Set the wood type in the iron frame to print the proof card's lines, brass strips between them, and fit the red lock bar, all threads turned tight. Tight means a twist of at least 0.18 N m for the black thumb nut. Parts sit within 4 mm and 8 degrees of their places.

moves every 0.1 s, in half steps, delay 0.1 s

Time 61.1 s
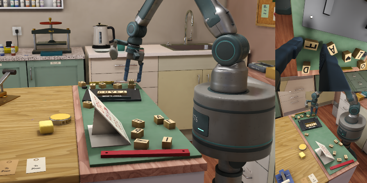C514 R486597678481598499402481498048e550463642

R503500498
R504504499
R503510500
R503516500
R502518499
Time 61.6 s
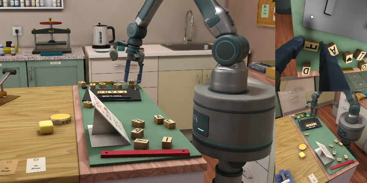C514 R486600678481598499402481498048e549464643

R503518498
R502512499
R502506499
hold
hold
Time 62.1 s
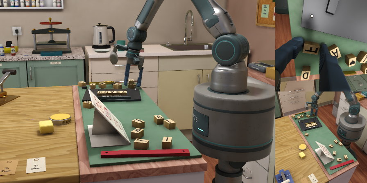C514 R486603678481598499402481497048e547466644

R503498500500500500486
hold
hold
R503496498
hold
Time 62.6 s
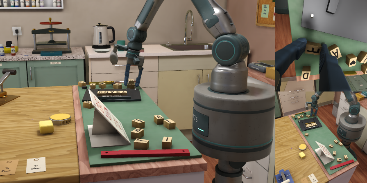C514 R486604679481598499402481497038e547466644

R502496499501500502494
hold
hold
R503488498
R503476498
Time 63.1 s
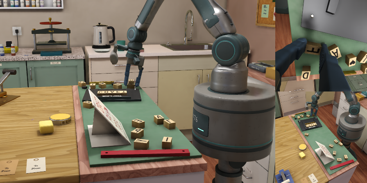C514 R486603678481598500402481497038e548465644

R502456496500498500500
R500440493500492500500
R494436479500474500500
R489448461500454500500
R481470442499430498500
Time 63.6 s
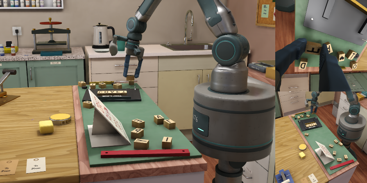C514 R484590674481598497404481479038e553460638

R476486428499410498500
R473496420500400500500
R472498416498396501500
R472502416498396501500
R474508422497402500500
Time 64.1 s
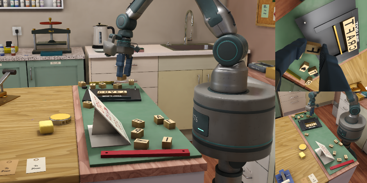C514 R477589654492598484457481412038e547462633

R478514434499418498500
R485518449500438500500
R492514469498462501500
R499508486498482501500
hold
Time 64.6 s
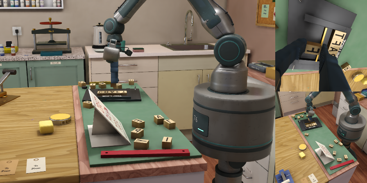C514 R472593642501598481505481402038e539466630

hold
hold
R502502499
R502508499
R502516499
R502524499
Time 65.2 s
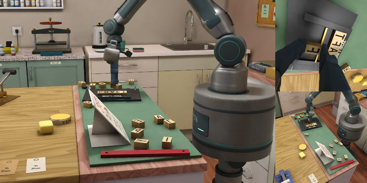C514 R472594642501598481505481402038e538467631

R502526499
R503520498
R504510489
R504502482
R501498477
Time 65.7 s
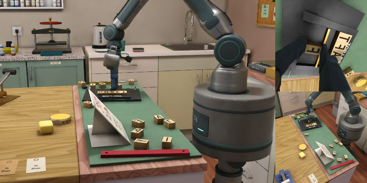C514 R473600641501598481505481402038e536469631

R496498478
R479498486
R461496494
R448498497
R445498496
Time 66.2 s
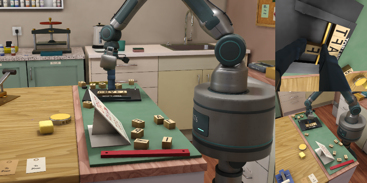C514 R466600638501598481505481402038e531472629

R458498497
R476498498
R493498500
R500498500501500502510
R500498500501500502506
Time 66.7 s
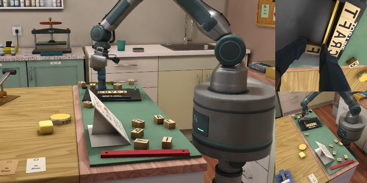C514 R458600637501598481505481402038e528475629

hold
hold
R504496499497500500500
R506490498487500500500
R506486498477500499500
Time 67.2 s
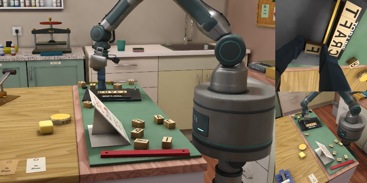C514 R458600637501598479505479402044e528475631

R503486498477500499500
R501490494484500499500
R503494488
R504496482
R503496480
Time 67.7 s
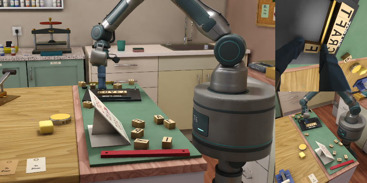C514 R459598636502594466505466406044e527477633

R501498482
R503498488
R504498492
hold
R504496495
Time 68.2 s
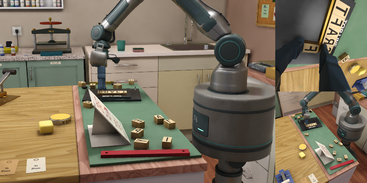C514 R458598633502594466505466406045e527476632

hold
hold
hold
R504498499
R504496502
R504492502
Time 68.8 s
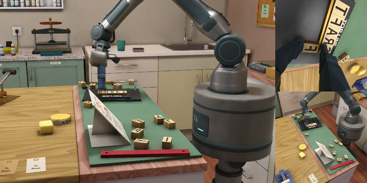C514 R459598633502594466505466406045e528476632

R503484500
R502472503500506500500
R503466510500516500504
R507474527501536502500
R511486542503558500500
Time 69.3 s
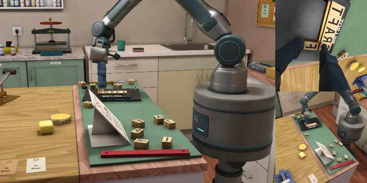C514 R459593635499594466497466406044e532472633

R513492555504578499500
R513496565506594498500
R515496571506600495500
R515496571506602495500
R515498571504602495500
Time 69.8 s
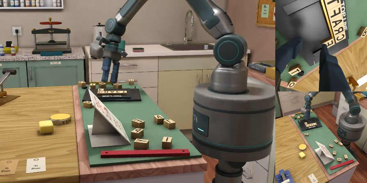C514 R462592652479596480429471436048e541466635

R515498571504602495500
R515496571502602493500
R516498568502600493500
R516504568501598494500
R514510566500596493500
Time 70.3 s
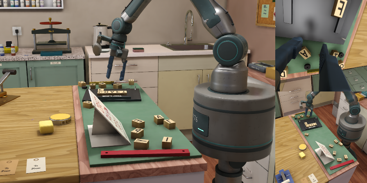C514 R465592671477597504405477520048e543465637

R513518558498582494500
R509522543499564496500
R506516525502538499500
R506508511502518499500
R504502502
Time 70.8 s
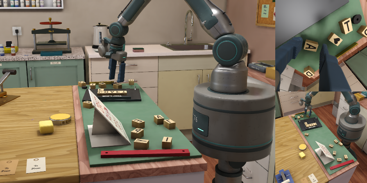C514 R467597682486598513430481569048e539470640

hold
hold
hold
R504498499
R504502499
R504510499
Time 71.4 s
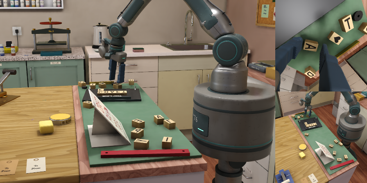C514 R468598683487598514431481570048e538470641

R503516498500502500500
R503520498
R503518498
R503512500
R503504500
